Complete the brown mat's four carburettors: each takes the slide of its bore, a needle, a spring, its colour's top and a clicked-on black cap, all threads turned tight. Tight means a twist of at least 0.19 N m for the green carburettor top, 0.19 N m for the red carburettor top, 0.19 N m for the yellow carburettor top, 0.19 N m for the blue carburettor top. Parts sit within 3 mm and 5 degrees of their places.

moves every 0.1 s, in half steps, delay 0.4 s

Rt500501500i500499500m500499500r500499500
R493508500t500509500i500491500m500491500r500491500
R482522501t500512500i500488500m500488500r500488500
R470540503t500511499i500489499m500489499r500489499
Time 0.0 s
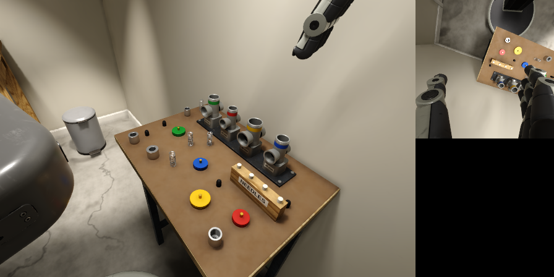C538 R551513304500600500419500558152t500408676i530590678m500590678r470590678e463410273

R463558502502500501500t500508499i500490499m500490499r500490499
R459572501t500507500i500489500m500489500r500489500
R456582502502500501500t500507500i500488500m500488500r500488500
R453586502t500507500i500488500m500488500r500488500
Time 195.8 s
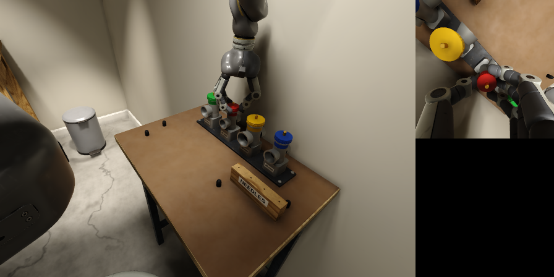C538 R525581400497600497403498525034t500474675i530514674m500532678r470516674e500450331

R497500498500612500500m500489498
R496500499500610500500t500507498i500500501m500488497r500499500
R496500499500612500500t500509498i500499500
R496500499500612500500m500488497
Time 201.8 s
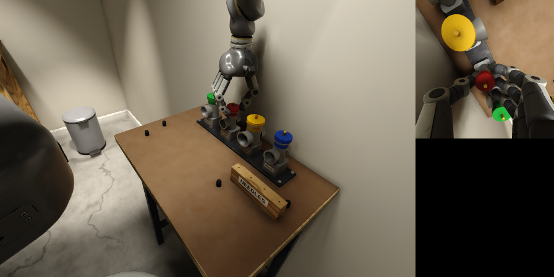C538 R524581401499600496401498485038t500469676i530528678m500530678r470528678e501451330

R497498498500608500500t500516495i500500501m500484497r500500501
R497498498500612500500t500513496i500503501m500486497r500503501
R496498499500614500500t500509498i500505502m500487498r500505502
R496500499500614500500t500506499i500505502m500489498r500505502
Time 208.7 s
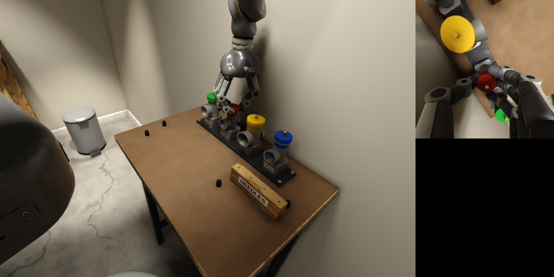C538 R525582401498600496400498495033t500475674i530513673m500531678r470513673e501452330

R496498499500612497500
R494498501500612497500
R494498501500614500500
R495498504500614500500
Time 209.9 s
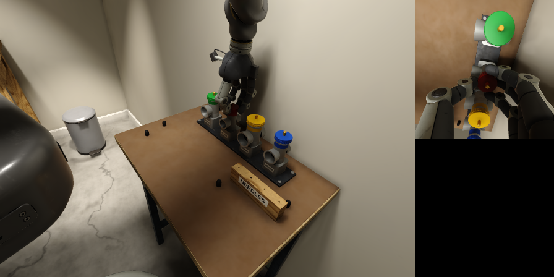C538 R523582400499600505578498562033t500476674i530510673m500532679r470510673e482443341

R503498502499618502500
R504500501500618500500i500499500m500472491
R504500498500618500500
R504498498502618501500
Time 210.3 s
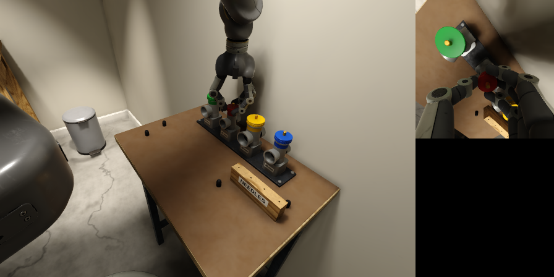C538 R523582401503600504598498480033t500476674i530510673m500533679r470510673e472443348

R507498498502614501500
R505498496500588500500t500525490m500468490r500498500
R502498494500558500500
R500498493502538501500i500506503m500466489
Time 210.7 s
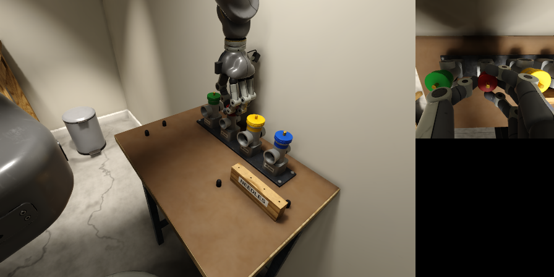C538 R523582401505600500546498411034t500476675i530508673m500533679r470510673e461448356

R500498493502526501500
hold
hold
R500498490500502500500t500518493i500504502m500477494
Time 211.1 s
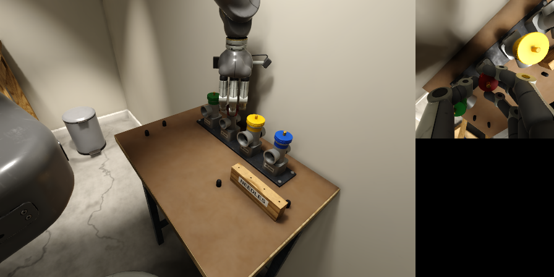C538 R524582402504600497484498401034t500477675i530504671m500534679r470509673e454454361

R498498489t500506498i500501500m500491498
R499498492500496500500t500499500m500501500r500501500
R499498492500484500500t500498500i500502500m500502500r500502500
R499488494499448502500t500498500i500504501m500504500r500504501
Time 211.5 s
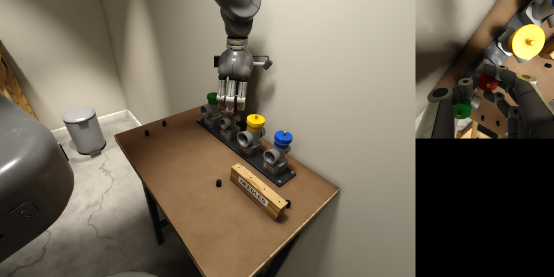C538 R524582402504600497473498404033t500477675i530505672m500534679r470508673e454454362

R499478494499412502500t500498500i500506501m500505500r500505501
R500474497500394500500t500489499i500524504m500510499r500521503
R500474497500392500500t500479499i500525505m500514499r500529504
R498474499500392500500t500483500i500527505m500509499r500526504
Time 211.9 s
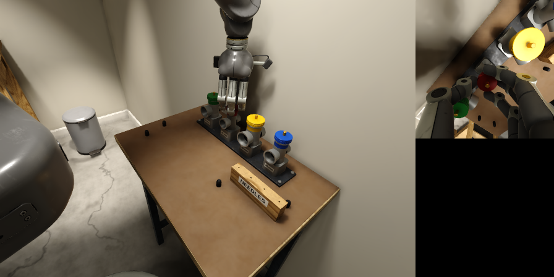C538 R524581401504600498491498400040t500472676i530506672m500536679r470510673e455452360

R501474498500392500500t500490500i500519503m500502499r500516502
R504474495500394500500m500496499r500508500
R508476489499394502500i500506500m500495500r500504500
R516484479499396502500i500503500r500502500
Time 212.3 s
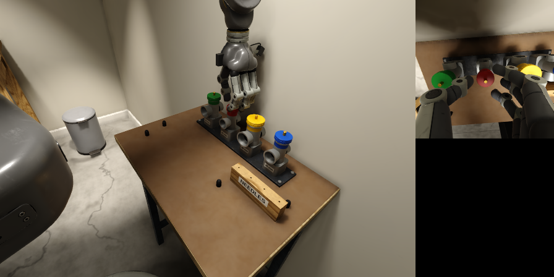C538 R524576401505600501558498419062t500460675i530527676m500546679r470531677e460445354

R524492468502398501500
R528496463502398501500
R527498461499398502500
R526500462499398502500
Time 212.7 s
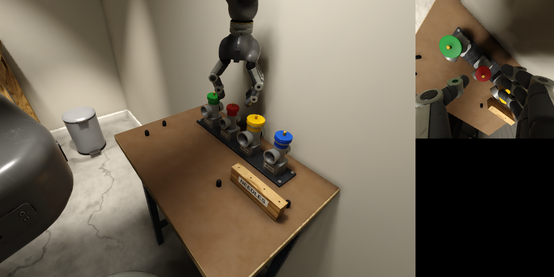C538 R526571399502600504600498497066t500455675i530542678m500544678r470543678e471438343

R528500463500398500500
R529500462500398500500
R527500461500398500500
R523506467500396500500
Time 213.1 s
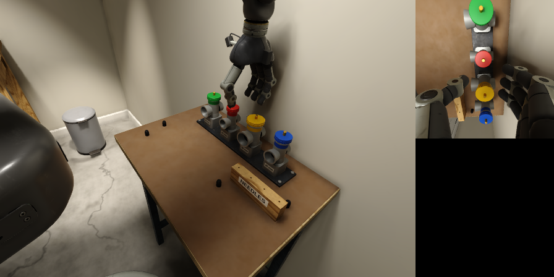C538 R531570392499600504579498561065t500455675i530543678m500543678r470543678e480436335

R519514475500394500500
R512520484500394500500
R505524494498394499500
R500524500498394499500
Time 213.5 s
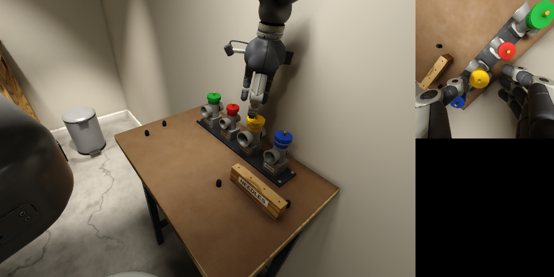C538 R537570383496600503513498599065t500455675i530543678m500543678r470543678e490436326

R499526502500392500500
R500526500500392500500
R501526498500394500500
R500518500500422500500
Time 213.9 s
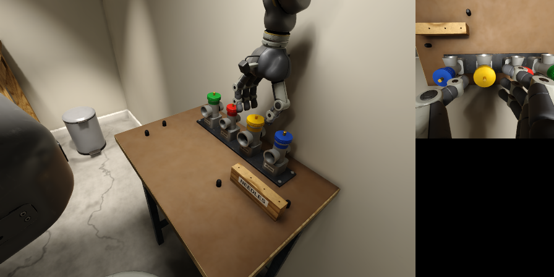C538 R539575380496600499436498577065t500455675i530543678m500543678r470543678e498440320

R499506502500466500500
hold
hold
Rt500501500i500499500m500499500r500499500
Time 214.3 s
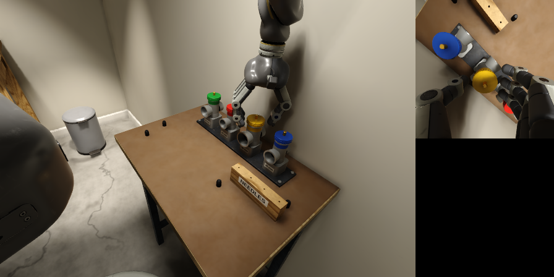C538 R539581380498600496400498509065t500455675i530543678m500543678r470543678e504446318

Rt500509500i500491500m500490500r500491500
Rt500503500i500498500m500498500r500498500
Rt500514498i500493499m500493499r500493499
Rt500505500i500495500m500494499r500495500
Rm500495500
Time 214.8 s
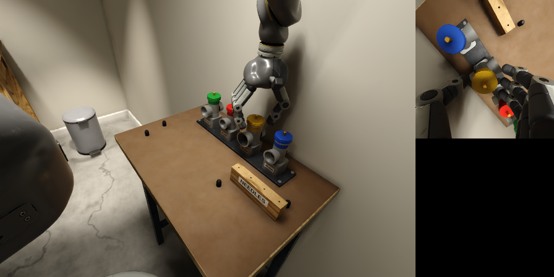C538 R539581381498600496400498501064t500455675i530542678m500543678r470543678e505446318

Rt500497500i500496500m500501500r500496500
Rt500509498i500497499m500496499
Rt500521495i500492498m500490498r500492498
Rt500532490i500487497m500483496r500487497
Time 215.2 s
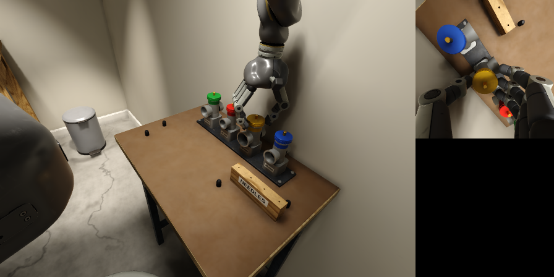C538 R539581381498600496400498501050t500463675i530535678m500536678r470535678e505446318

Rt500529490m500483496r500488497
R496500499500530500500t500527491i500490498m500478495r500490498
R494500501500578500500t500521494i500497500m500482497r500496500
R496500499500610500500t500515496i500502501m500485498r500500501
R496500499500618500500t500510498i500505502m500488499r500503501
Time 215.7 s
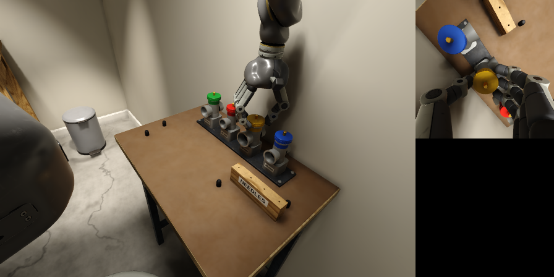C538 R540581380498600496400498501047t500466675i530527676m500537678r470527676e505447318

R496500499498618499500t500507499i500506502m500489499r500504501
R496500499498618499500t500504499i500505501m500491499r500505501
R496500499500618500500t500503500i500504501r500505501
R496500499500618500500t500502500i500503500m500493499
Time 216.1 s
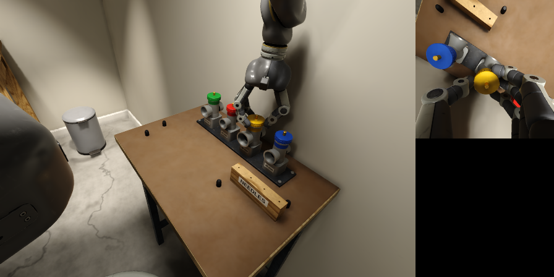C538 R540581380496600497413498549047t500468675i530522676m500538678r470523676e504446320

R497502500498618499500i500503500r500503500
R496502499498618499500i500502500
R497500500500618500500t500504499m500491499
R498498499500618500500t500504499i500499500m500491498r500499500
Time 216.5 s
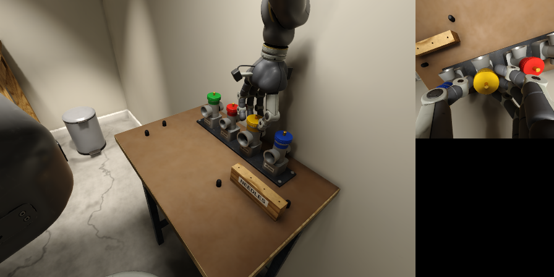C538 R539581380495600501483498599048t500466676i530528678m500538679r470528677e498443324

R498500499500616500500
R497500500500616500500t500504499m500492499
R497500500500618500500
R497500500500618500500m500493499
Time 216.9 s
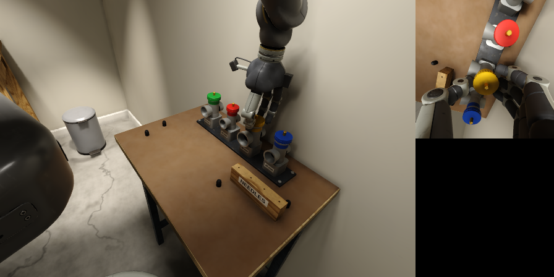C538 R538581380498600504567498574047t500466676i530531678m500537679r470531677e490440330

R499500502499616502500t500503499
R499500502499616502500t500502499i500501500r500501500
R499500502500616500500
R500500503500616500500m500494498
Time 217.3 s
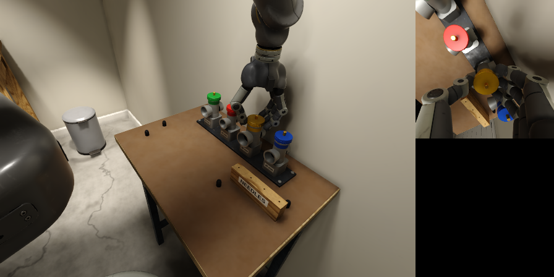C538 R539581381502600505600498494047t500466676i530530678m500537679r470530677e481440339

R500500503499618502500t500504499i500499500m500492498
R500500503499618502500t500507499i500498500m500491498r500498500e464534541
R500500503498584499500t500509498i500497499m500490498r500497499
R499498502498538499500m500489498
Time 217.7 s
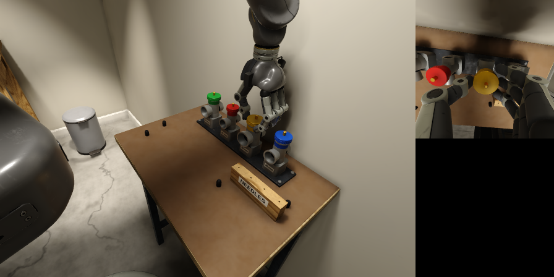C538 R539581381504600501558499419047t500466676i530530678m500536679r470530677e471444348

R499500502500508500500t500507499m500491499r500499500
R498500499t500504499i500501501m500492499r500501501
Rt500502500m500493499
R498500499500496500500t500501499i500501500m500496499
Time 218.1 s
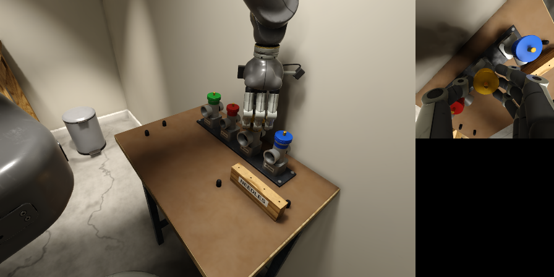C538 R539581381504600497482498402046t500467676i530529677m500536679r470529677e464451357

R498500499500492500500t500501500i500499499m500500499r500499499
R497500498500464500500t500499500i500501499m500502500r500501499
R498500496500420500500t500498500i500503500m500503500r500502499
R499498494500390500500t500496500i500505500m500504500r500505500
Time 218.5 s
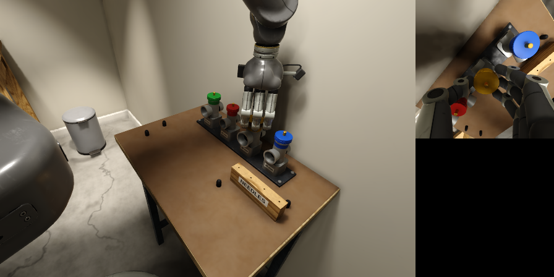C538 R539581381504600497478498402047t500466676i530529678m500537679r470529678e464451357

R501498496500384500500t500491500i500510501m500508500r500510501
R500498497500384500500t500490500i500510501m500505500r500510501
R500500500500384500500t500493500i500508501m500501500r500508501
R501500498502384501500t500497499
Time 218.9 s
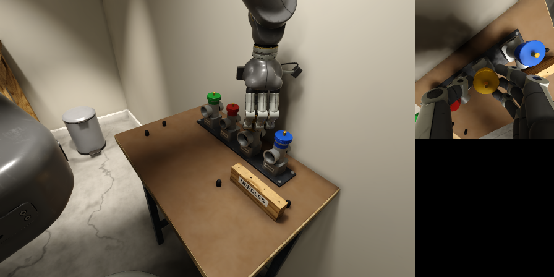C538 R539581381504600498509498400051t500465676i530529677m500539679r470529677e466448354

R501500498502384501500i500502500m500498499r500502500
R501498498500384500500
R500498500500386500500i500501500r500501500
R500500500500384500500
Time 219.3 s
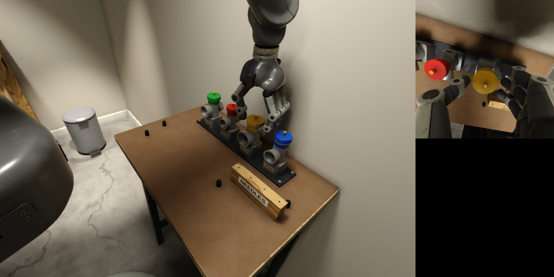C538 R539581381504600502583497445065t500456676i530539678m500544679r470539678e475442344

R501500498500384500500
R501500498499384502500
R503500500499386502500
R503500500500384500500
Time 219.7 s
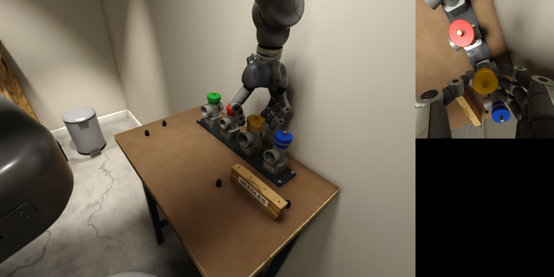C538 R539581381500600505592498540063t500456675i530541678m500542678r470541678e488440333

R502500501500384500500
R500500500500384500500
R500500500500384500500
R500500500500384500500
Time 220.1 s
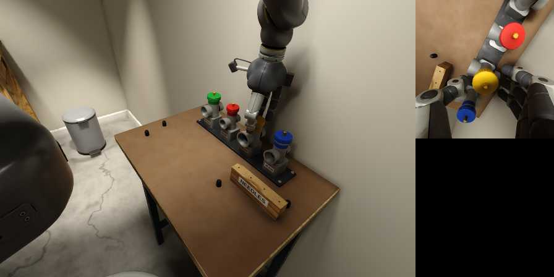C538 R539581380497600503537499593063t500456675i530541678m500542678r470541678e494441328

R499500502500386500500
R499500502500386500500
R499500502500384500500
R500500500500414500500
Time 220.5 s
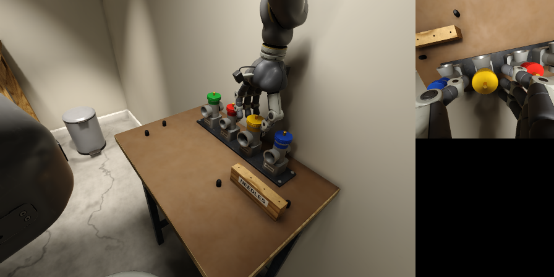C538 R539581380496600500451498587063t500456675i530541678m500542678r470541678e501444322

R500502500500464500500
hold
R500500500500500500500
R500498500
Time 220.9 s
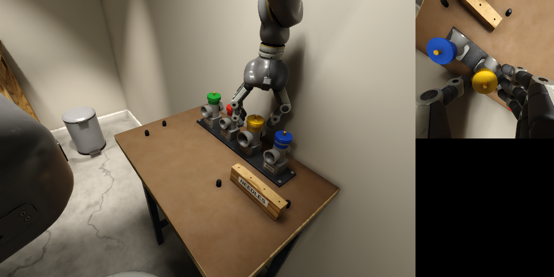C538 R539581381498600496402498517063t500456675i530541678m500542678r470541678e505446318

Ri500499500m500499500r500499500
Rt500509500i500495500m500491500r500495500
Rt500511500m500489500
Ri500495500m500495500r500495500
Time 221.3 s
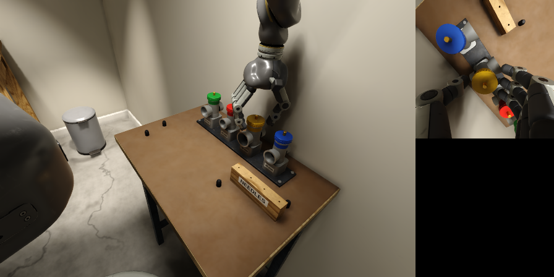C538 R539581381498600496400498501063t500456675i530541678m500542678r470541678e506447318

Rt500504500i500495500m500495500r500495500
Rt500498500i500495500m500501500r500495500
Rt500501500i500500499m500499500r500500499
Rt500513497i500495499m500493499r500495499
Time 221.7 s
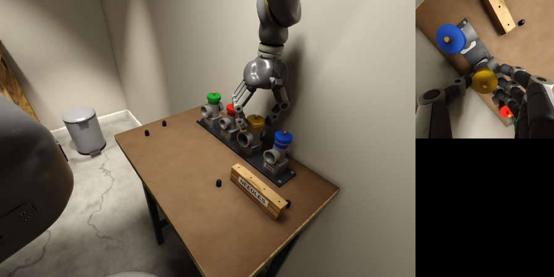C538 R539581381498600496400498501050t500462675i530538678m500535678r470538678e506447318

Rt500525492i500490497m500487497r500490497
Rt500531489i500486497m500483496r500486497
Rt500528490
R496498499500532500500t500524492m500480495
R494498498500580500500t500518495i500500501m500484497r500500501
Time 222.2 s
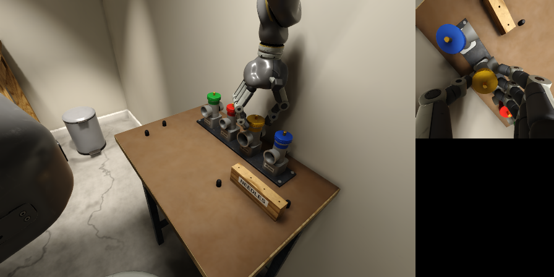C538 R539581381498600496400498501049t500463676i530534677m500536678r470534677e506447318

R494498498500608500500t500512497i500504501m500487498r500503501
R496498499500616500500t500508499i500505502m500489499r500505502
R496500499498618499500t500505499i500506501m500490498r500506501
R496500499498620499500t500503500i500505502m500491499
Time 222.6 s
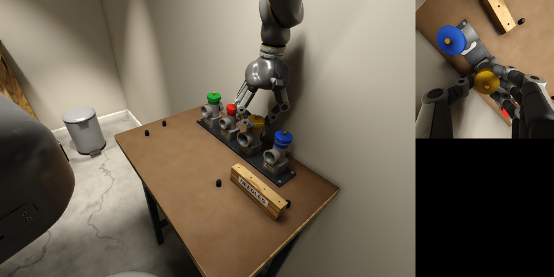C538 R540581380497600496401498511045t500469675i530522675m500537678r470522675e506447318

R496500499500618500500t500502500i500504501m500492499r500504501
R496500499500618500500i500503501m500493499r500503501
R496500499500618500500t500504499m500492499
R496500499500616500500
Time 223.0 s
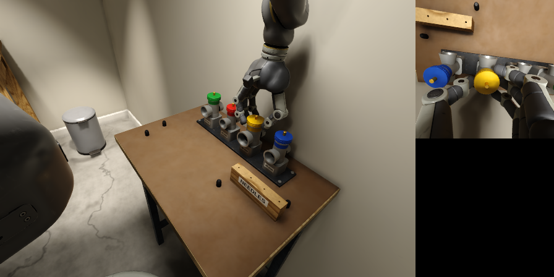C538 R540581380495600499442498582047t500467675i530526677m500538679r470527677e502445322

R497500500500616500500
R497500500500618500500
R497500500500616500500t500505499m500491499
R498500503500616500500r500499500
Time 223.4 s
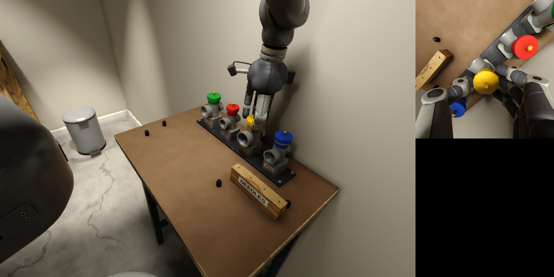C538 R539581380496600503529498596048t500466676i530530678m500537679r470530678e495441327

R498500503500618500500m500491498
R499502502500618500500m500492499
R499502502499616502500
R499500502499616502500t500504499m500493499r500501500
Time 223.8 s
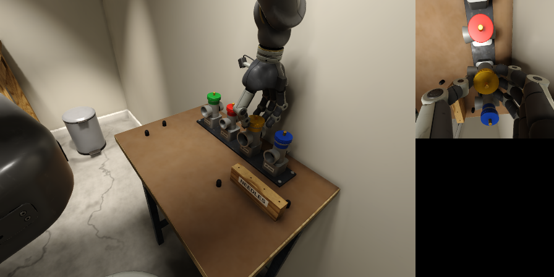C538 R538581380501600505596498528047t500466676i530531678m500537679r470531678e484440336

R500500503500616500500
R502500504500618500500
R502500501500618500500t500503500
R502500501498616499500t500503499m500492498
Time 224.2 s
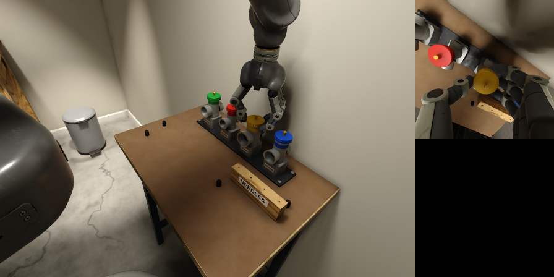C538 R539581381503600503587498452047t500466676i530531678m500537679r470530678e477442343

R502500501498584499500t500504499
R502500501500538500500
R500500500
Rt500505499i500499500m500491498r500499500
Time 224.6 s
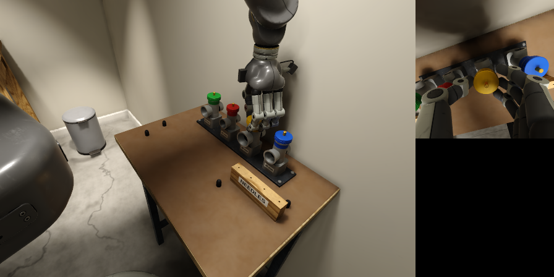C538 R539581381504600499505498400047t500466676i530531678m500537679r470531678e465449356

hold
R500500500500496500500t500502500m500496500
R498500499500492500500t500499500i500501500m500501500r500501500
R500500497500464500500t500498500i500503500m500502500r500503500
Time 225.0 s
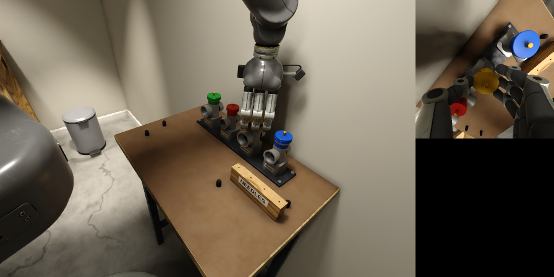C538 R539581381503600497477498403047t500466676i530531678m500537679r470531678e464451357

R498500496500420500500t500497500i500504500m500503500r500504500
R499500494500392500500t500496500i500505500m500504500r500505500
R501498496500384500500t500492500i500509500m500507500r500509500
R500498497500382500500i500508500m500504499
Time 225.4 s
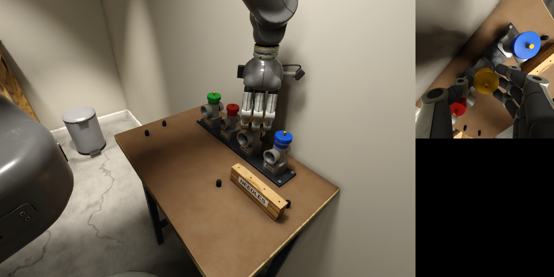C538 R539581381504600498481498402048t500466676i530530678m500537679r470530678e464451357

R500500500500382500500t500494499m500501499
R500500500500384500500i500503500r500503500
R501498498502384501500t500499500
R501500498502386501500m500499500
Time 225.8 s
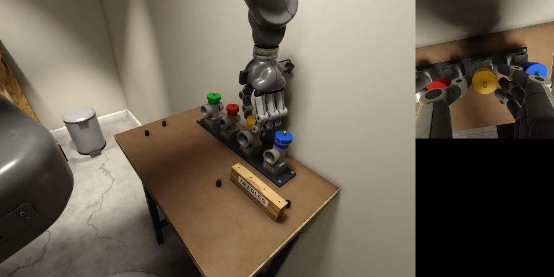C538 R539582380504600501560498420059t500460676i530537678m500543679r470538678e473443347

R501500498500386500500
R500500500500384500500
R500498500500384500500
R501500498500384500500
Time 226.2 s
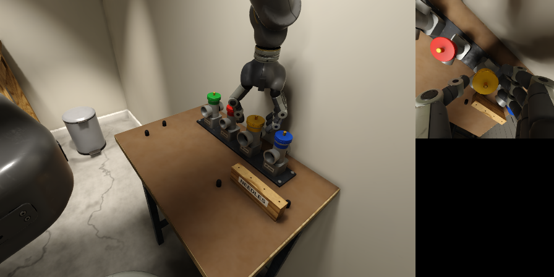C538 R539582381503600504599498486064t500456675i530541678m500543678r470541678e481441340

R503500500499384502500
R502500501499384502500
R502500501500386500500
R500502500500384500500
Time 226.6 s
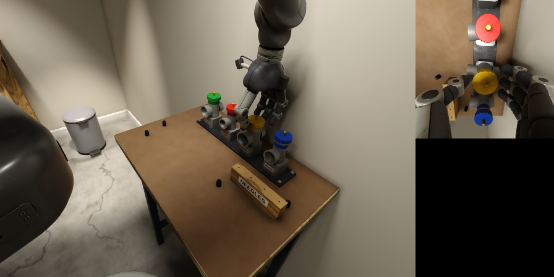C538 R539581380499600504565498576063t500456676i530542678m500542678r470542678e492441329

R500500500500384500500
R500500500500384500500
R500500500500384500500
R499500502500386500500
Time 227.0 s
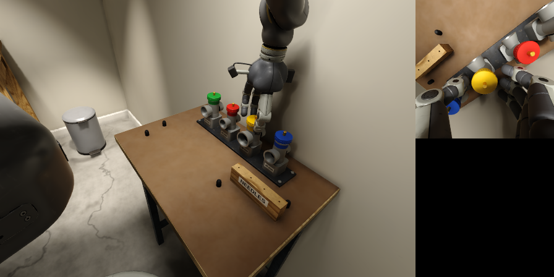C538 R539581380496600501494498600063t500456676i530542678m500542678r470542678e498443325

R500500503500386500500
R500500500500414500500
R500500500500462500500
hold
